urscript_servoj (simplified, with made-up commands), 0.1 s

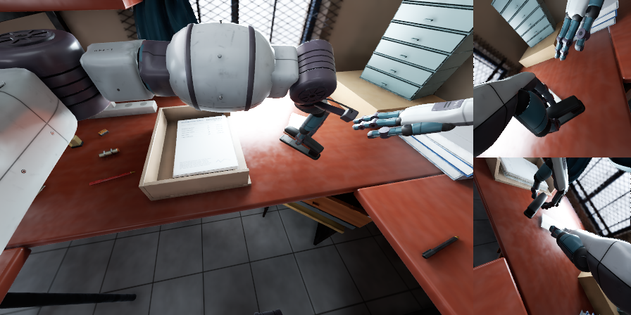R joints 121 110 -80 128 91 -58 -16, 499 -545 128, 4 -23 -97, 86 50 -9, 35, tips 73 128 92, 38 177 119, 6 190 126. L joints 130 7 -91 106 62 -66 50, 608 -301 113, 7 5 -100, -58 81 1, 30, tips 21 -32 153, 30 -82 154, 6 -83 154. Torso joints 273. Camera 257 -14 459, 65 -11 -75, -17 -98 0
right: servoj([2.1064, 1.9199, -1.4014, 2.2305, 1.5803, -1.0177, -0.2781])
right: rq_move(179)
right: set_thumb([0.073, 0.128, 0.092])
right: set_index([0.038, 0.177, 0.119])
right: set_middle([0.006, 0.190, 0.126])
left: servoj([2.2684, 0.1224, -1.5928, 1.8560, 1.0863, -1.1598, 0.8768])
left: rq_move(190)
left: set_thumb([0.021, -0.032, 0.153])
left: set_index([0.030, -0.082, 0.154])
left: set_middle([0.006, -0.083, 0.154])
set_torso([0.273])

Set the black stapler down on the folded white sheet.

right: rq_move(181)
right: set_index([0.038, 0.178, 0.119])
right: set_middle([0.007, 0.190, 0.126])
left: servoj([2.2469, 0.1260, -1.5790, 1.7747, 1.1786, -1.0530, 0.6243])
left: rq_move(221)
left: set_thumb([0.022, -0.049, 0.149])
left: set_index([0.030, -0.072, 0.152])
left: set_middle([0.006, -0.076, 0.152])
